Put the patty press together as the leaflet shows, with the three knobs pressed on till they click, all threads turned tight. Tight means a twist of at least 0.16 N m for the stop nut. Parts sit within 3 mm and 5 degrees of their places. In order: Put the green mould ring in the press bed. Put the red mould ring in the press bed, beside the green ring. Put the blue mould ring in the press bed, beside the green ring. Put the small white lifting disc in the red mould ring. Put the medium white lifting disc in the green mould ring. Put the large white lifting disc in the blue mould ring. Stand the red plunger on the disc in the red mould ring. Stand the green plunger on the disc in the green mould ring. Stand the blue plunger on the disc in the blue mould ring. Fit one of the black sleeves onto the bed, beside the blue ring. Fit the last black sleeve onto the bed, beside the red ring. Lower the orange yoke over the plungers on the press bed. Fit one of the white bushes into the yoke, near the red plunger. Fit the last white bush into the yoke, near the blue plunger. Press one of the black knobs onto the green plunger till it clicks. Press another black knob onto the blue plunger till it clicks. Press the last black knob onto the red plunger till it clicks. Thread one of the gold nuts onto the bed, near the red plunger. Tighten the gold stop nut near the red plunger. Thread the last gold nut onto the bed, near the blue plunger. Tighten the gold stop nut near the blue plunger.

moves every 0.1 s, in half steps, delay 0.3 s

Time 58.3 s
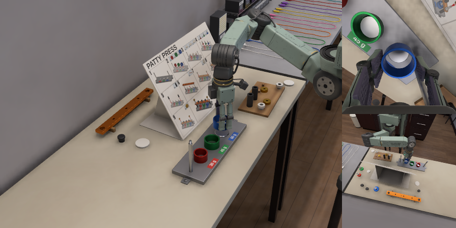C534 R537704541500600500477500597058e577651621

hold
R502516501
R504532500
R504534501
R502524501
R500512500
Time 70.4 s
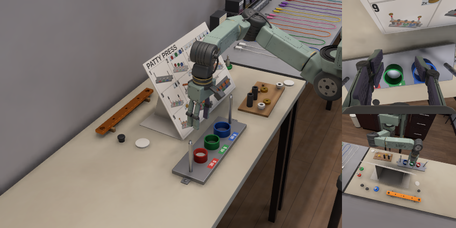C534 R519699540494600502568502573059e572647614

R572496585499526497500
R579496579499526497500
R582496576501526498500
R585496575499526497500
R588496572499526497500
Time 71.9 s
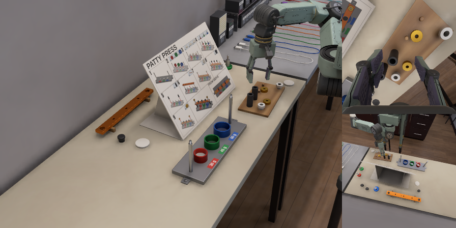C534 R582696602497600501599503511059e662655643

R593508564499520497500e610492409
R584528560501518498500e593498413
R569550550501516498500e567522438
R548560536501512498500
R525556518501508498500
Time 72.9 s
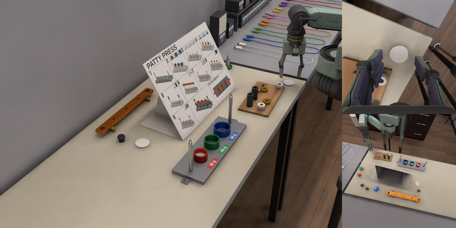C534 R618709627500600500598500481059e706662614

R500534496
R499536497
R498526499
R499514497
hold
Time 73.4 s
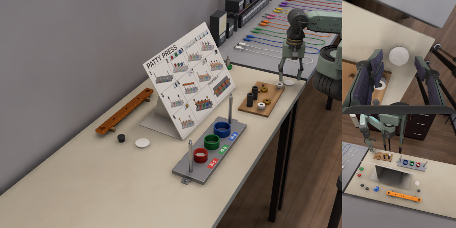C534 R618713627500600500598500481059e707664615

hold
R500500500500500500480
hold
hold
hold
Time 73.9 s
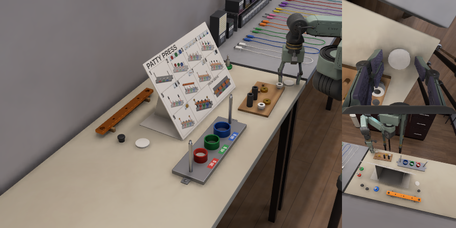C534 R618716626500600500598500481059e707666615

hold
hold
hold
hold
R500480500
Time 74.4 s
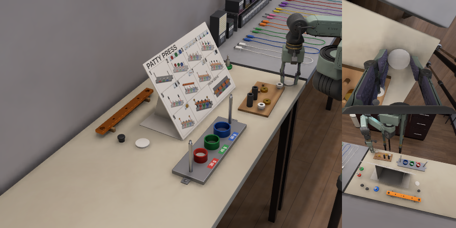C534 R618716626500600500598500481042e707666615

R493458495500498500500
R476442480500492500500
R454436463500486500500e456448532
R438440449500482500500e439438541
R430448441498482499500
R425456437498480499500
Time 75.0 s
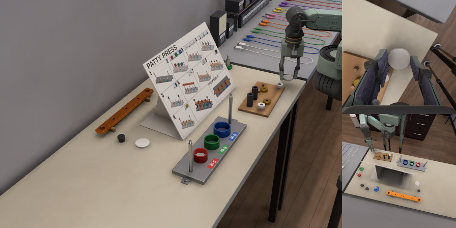C534 R616709624500600500599500483042e705662616

R424460437500478500500
R422462434499476502500e395464550
R421462431499476502500e386476553
R425464433497476501500e378488550
R426464431497476501500e371488541
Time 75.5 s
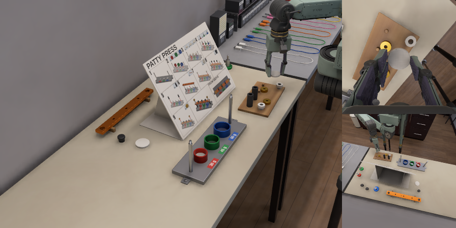C534 R595694607501600501600499503042e684646628

R426468431499474502500e366492530
R427470427500472500500e362492518
R428474425500472500500e368486503
R427474421499474502500e363494495
R432478420499474502500e372492483
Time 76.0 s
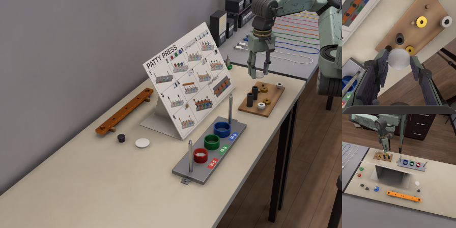C534 R577685591500600500597500524042e651640640

R434482419499472502500e373500475
R436482416499472502500e374504465
R435486413498474499500e383498453
R439488413500474500500
R442490411499474502500e401500441
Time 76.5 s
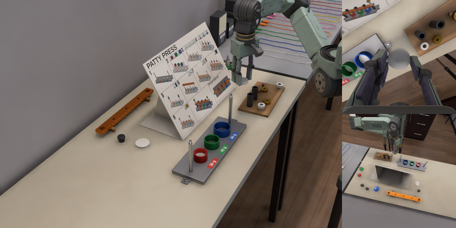C534 R558678570500600501588500547042e615638637

R442492411499474502500e396518437
R440498411499476502500
R442508411499478502500
R445520415499478502500
R452548428499478502500
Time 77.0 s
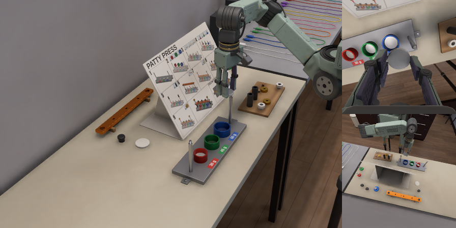C534 R541675544501600500572499569042e585638621

R462574443499480502500
R476590467497482501500
R489594485497484501500
R496576499499490502500
R499552502
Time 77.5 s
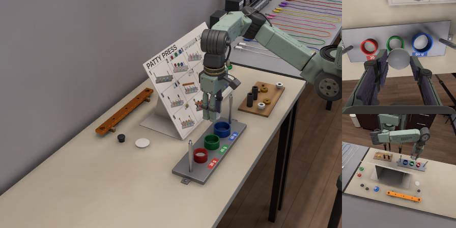C534 R528687524501600501558499582042e567642604

R501526503499498502500
hold
hold
hold
R500510500
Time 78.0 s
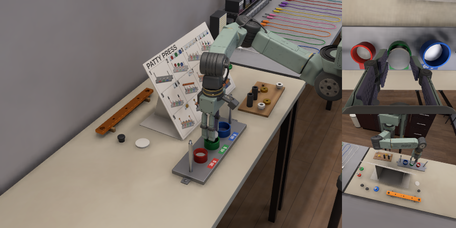C534 R527702523500600500552500586042e564651605

R503520499
R503522499
R500516500
R499510502
hold
R500500500
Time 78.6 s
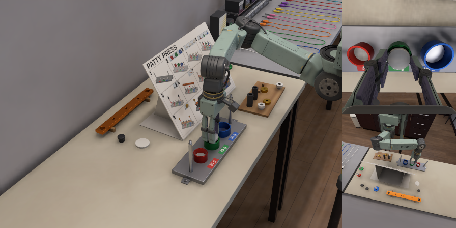C534 R528705523500600500552500585042e564652606

hold
hold
hold
R500500500500500500508
hold
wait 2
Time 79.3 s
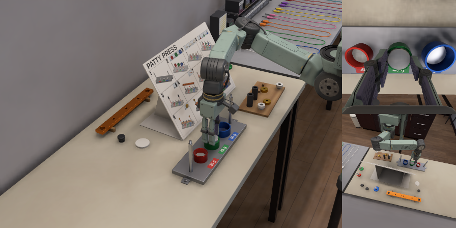C534 R528706524500600500552500585042e564653606

hold
hold
R494490500
R484476498
R460472493500500500516
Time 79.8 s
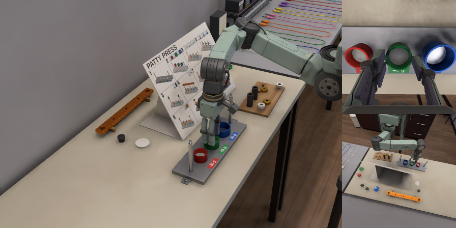C534 R528706524500600500552500585050e564653606

R426480487
R401492484
R392504486
R392508497
R391508510
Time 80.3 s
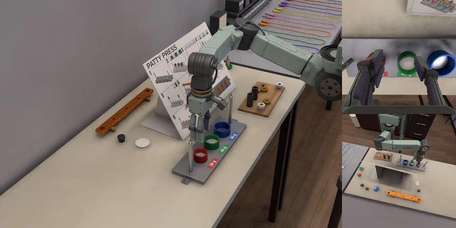C534 R516701522500600500552500585061e561652601

R391508523
R395510535
R402512544
R407516546
R423524539
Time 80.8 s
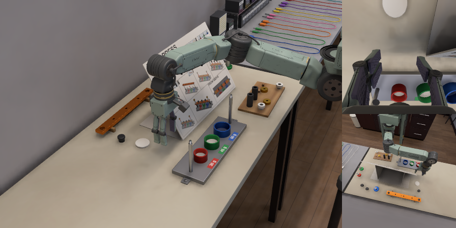C534 R487703524501600500552499585066e553656585

R452530525
R476526512
hold
hold
hold
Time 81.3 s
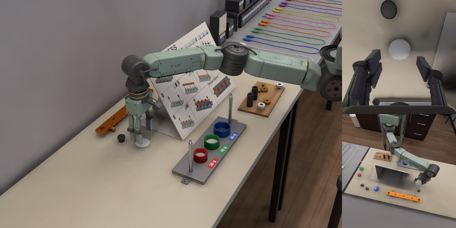C534 R469708533501600500552500585066e549661571

hold
hold
hold
R501500498
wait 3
R499512502
R498524506
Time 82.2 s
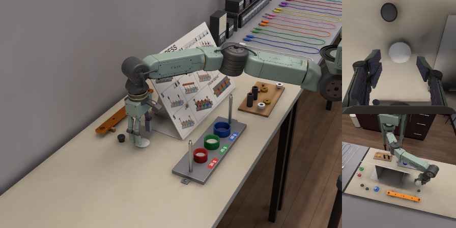C534 R468709533500600500552500585066e549662571

R498530506
R499526504500500500491
R500522500
R500516500
hold
R499502502
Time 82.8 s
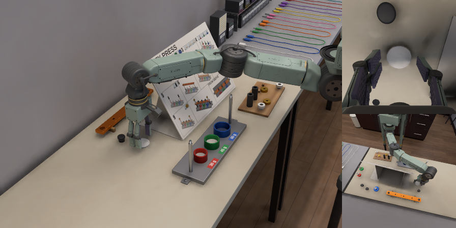C534 R468714534500600500552500585066e549664573

R500500500500500500489
hold
hold
hold
hold
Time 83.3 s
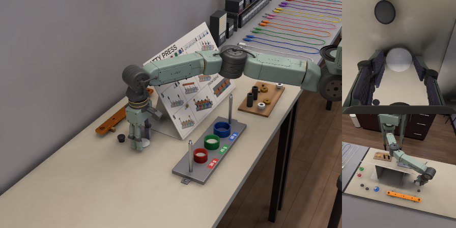C534 R468716534500600500552500585053e548665573

hold
R500478500
R500454500
R508426495500498500500
R523412490500496500500
R548424480500494500500
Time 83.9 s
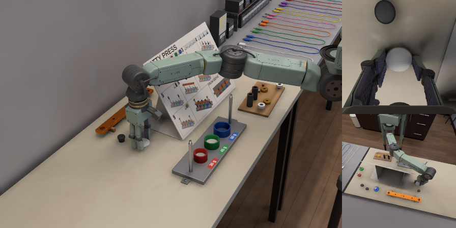C534 R468716534500600500552500585049e548665573

R575450473500494500500
R596476479499494497500
R608494492499492497500
R611500506499492497500
R614502516499492497500
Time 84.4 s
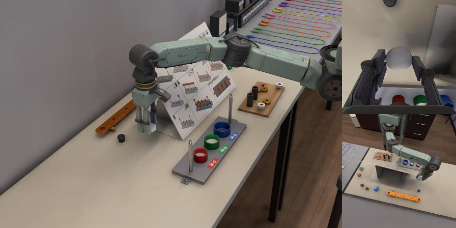C534 R477697530499600500549500587049e552655578

R608502524499494497500
R609502529500494496500
R608502531500492496500
R608504531
R604510529499494497500
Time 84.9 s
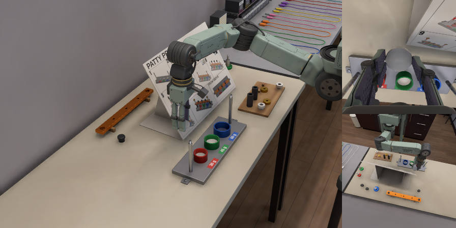C534 R506696531498600500542501591049e562651602

R593516527
R562524517499496497500
R534530511
R512522502
R503510499501500498500
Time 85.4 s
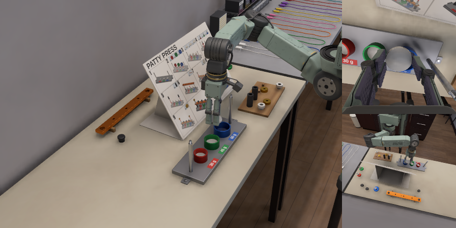C534 R531697539499600500537501593049e575651619

hold
R500500500
hold
R502510501
R502520501
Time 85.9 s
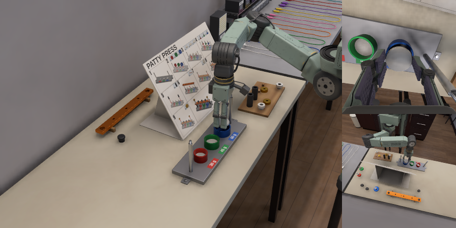C534 R538702540500600500536500593049e576653621

R500522500
R500516500
R500508500
hold
hold
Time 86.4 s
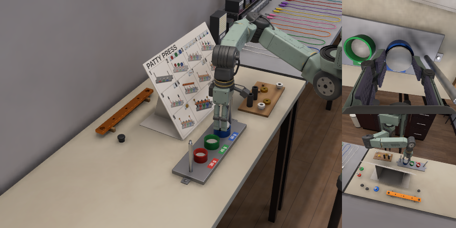C534 R538705541500600500536500593049e576655622

R500500500500500500510
R500500500500500500508
hold
hold
R500496500
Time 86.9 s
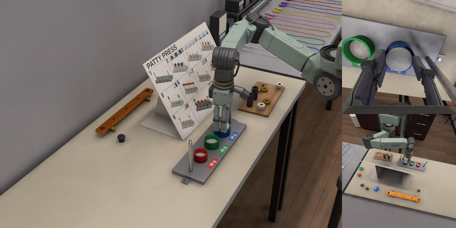C534 R538706541500600500536500593051e576655622

R500480500
R500456500500502500478
R500428500
R500408500500504500500e511450487
R503396508500506500500
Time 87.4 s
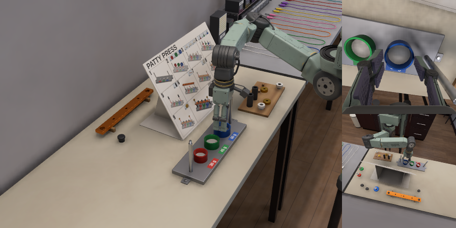C534 R538703541500600500537500593056e576654622

R506398517500506500500
R514412542500504500500
R522428566500506500500
R529456586501506498500
R533476598501506498500
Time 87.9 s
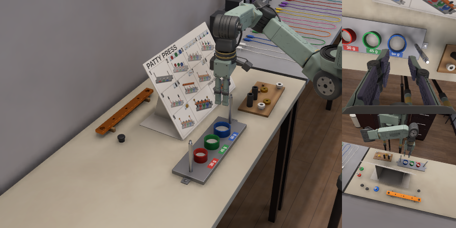C534 R539678543500600499540501591035e580643620

R534494603501506498500
R535502605502508501500e591512554
R537508606503508499500e604502548
R535506603501506498500e605496538
R534506603501506498500e604498531
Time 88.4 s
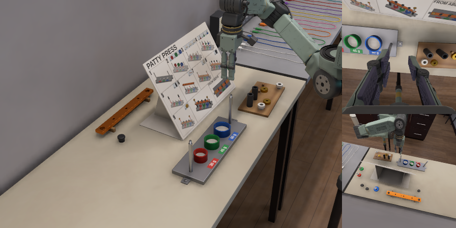C534 R546669564500600499545501589035e595644632

R535506603501508498500e605494521
R534506603502508501500e598498514
R531508604502508501500e586508511
R527510604501508498500e580500503
R525510604501506498500e568502500
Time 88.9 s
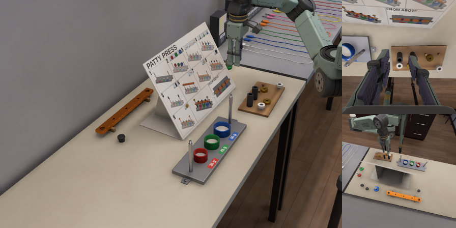C534 R556671595500600499551501586035e623644642

R520510604502506501500e561500498
R516514604502508501500e552496494
R508518604502508501500e530504499
R499520604502506501500e513516505
R489526603500506500500
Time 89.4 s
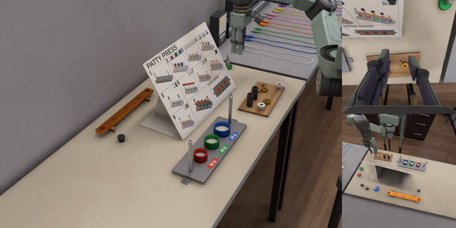C534 R563674620500600499556501583035e644645643

R476530602501506498500
R460534594503506499500
R446540584502506501500
R437542575502506501500
R432544571
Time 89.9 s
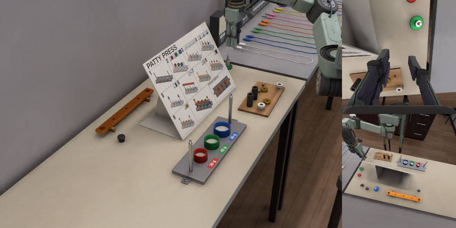C534 R561680651501600499562501579035e646649644

R433548564504504501500
R439550558504504501500
R457544539
R473536520501502503500
R488522504
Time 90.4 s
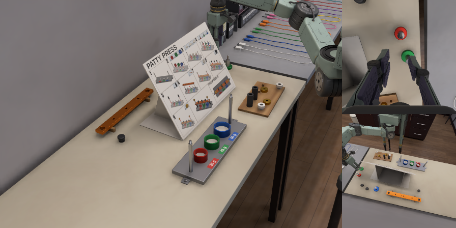C534 R545692670501600499565500576035e629655646

hold
R498500499
hold
R500502500
R499516502
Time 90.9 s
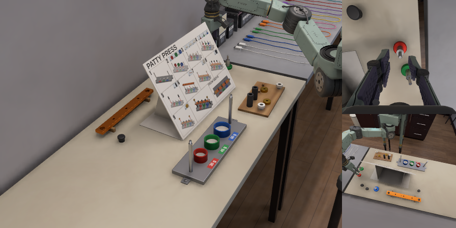C534 R540699674500600500566500575035e623659647

R500534504
R501548503
R500552500500500500489
R500542500
R500530500
R500514500
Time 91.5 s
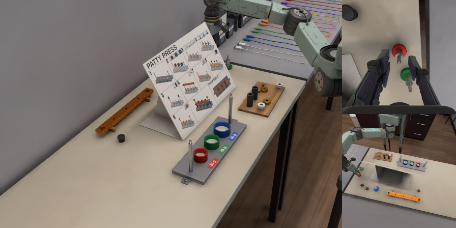C534 R540705675500600500566500575035e625662648

hold
hold
R500500500500500500487
hold
hold
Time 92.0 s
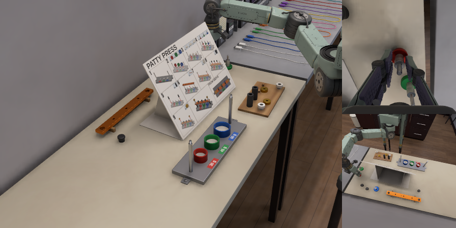C534 R540712675500600500566500575024e625665648

hold
hold
hold
hold
hold
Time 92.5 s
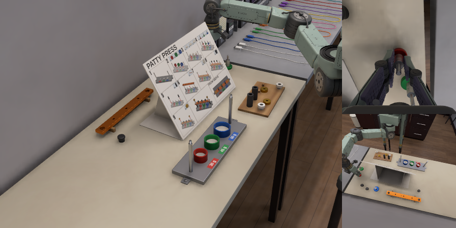C534 R540712675500600500566500575016e625665648

R501480498
R505456493
R516434474
R527426451500498500500
R539428431
R545436421501498498500
R547444415499498497500
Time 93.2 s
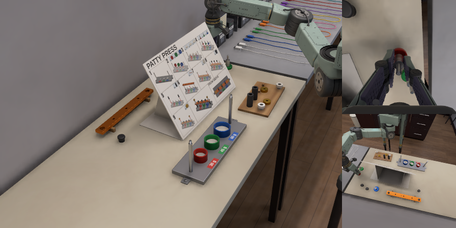C534 R542704673500600500566500575016e627661648

R546450413498498499500
R540452406498498499500
R531456401498496499500
R518462396
R509466392496498499500e496468488
